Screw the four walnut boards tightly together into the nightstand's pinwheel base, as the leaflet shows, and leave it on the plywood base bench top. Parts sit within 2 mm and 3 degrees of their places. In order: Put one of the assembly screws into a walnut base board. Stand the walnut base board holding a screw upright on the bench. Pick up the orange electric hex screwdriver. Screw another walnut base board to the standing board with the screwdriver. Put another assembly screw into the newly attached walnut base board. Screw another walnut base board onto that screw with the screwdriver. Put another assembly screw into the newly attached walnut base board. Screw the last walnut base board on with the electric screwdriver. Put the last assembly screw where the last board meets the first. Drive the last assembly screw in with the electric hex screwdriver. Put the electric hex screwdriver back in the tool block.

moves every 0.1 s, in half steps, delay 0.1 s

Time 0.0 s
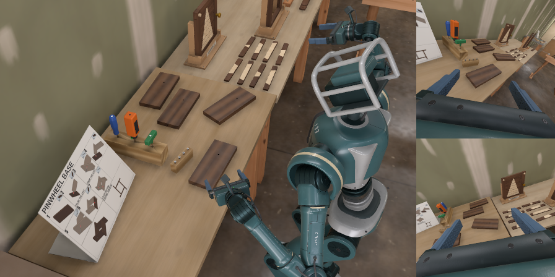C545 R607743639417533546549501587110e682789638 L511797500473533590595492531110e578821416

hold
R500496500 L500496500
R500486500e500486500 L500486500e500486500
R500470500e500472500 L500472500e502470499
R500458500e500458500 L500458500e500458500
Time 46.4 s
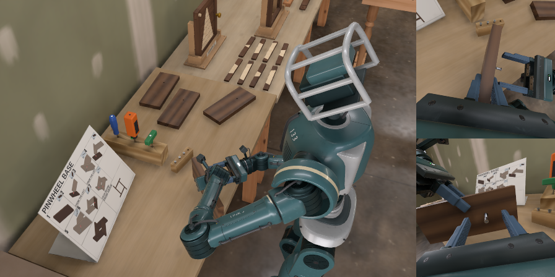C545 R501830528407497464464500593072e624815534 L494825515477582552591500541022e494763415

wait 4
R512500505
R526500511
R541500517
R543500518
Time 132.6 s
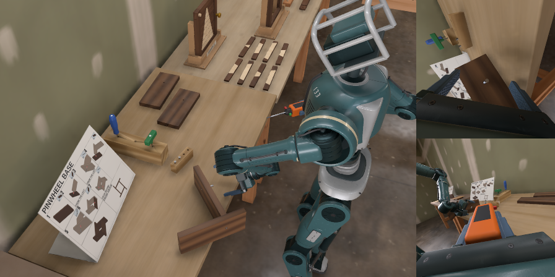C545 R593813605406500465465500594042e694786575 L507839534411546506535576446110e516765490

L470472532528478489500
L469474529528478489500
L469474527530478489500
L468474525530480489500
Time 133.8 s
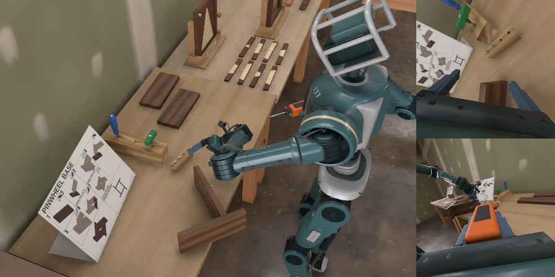C545 R593813605406500465465500594042e694786575 L486824548424565503564574522110e514759478

L460486506528480489500
L459488502530478489500
L458488501530478489500
L458490499530480489500
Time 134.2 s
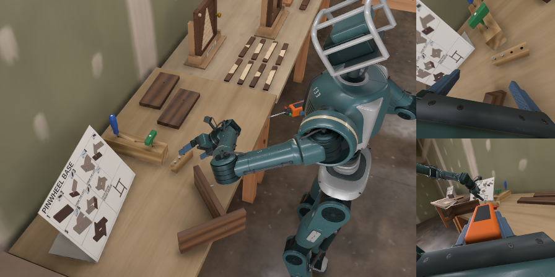C545 R593813605406500465465500594042e694786575 L478822549428569505564563544110e514759475

L458490499528480489500
L455492495528478489500
L454494494530478489500
L453494490530480489500
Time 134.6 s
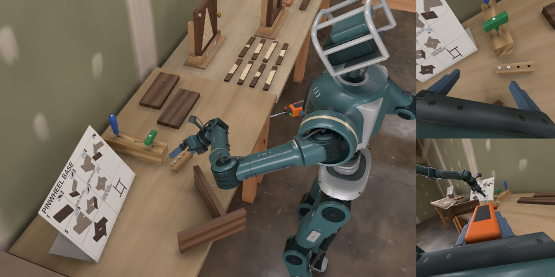C545 R593813605406500465465500594042e694786575 L468819548434574511559543568110e515759470

L452494488528480489500
L452496488528480489500
L451498484530478489500
L450498480530478489500
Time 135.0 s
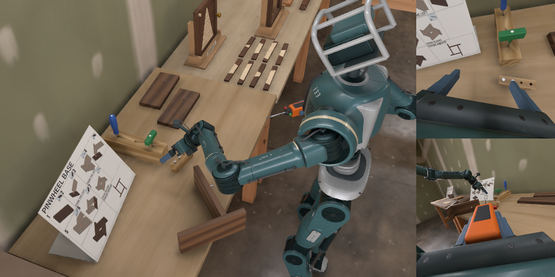C545 R593813605406500465465500594042e694786575 L457818545438576517550522583110e516760466

L450500480526480490500
L459502482521484493500
L470502484517488495500
L482500491
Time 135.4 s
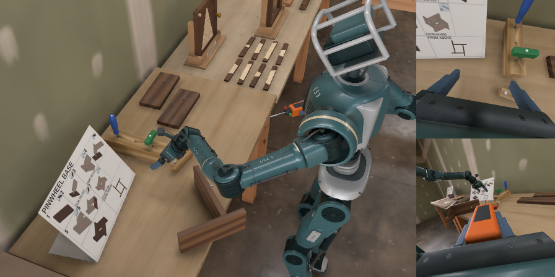C545 R593813605406500465465500594042e694786575 L449819541440577523540505591110e517761465

L493498498504498499500
hold
L500500500
hold
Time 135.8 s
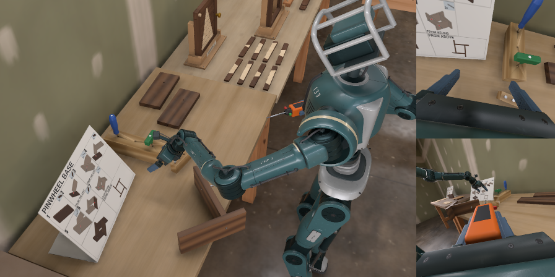C545 R593813605406500465465500594042e694786575 L446819540441577525538500593110e517761464

B501499500
B501496500
B502493500
B502489500
B503486500
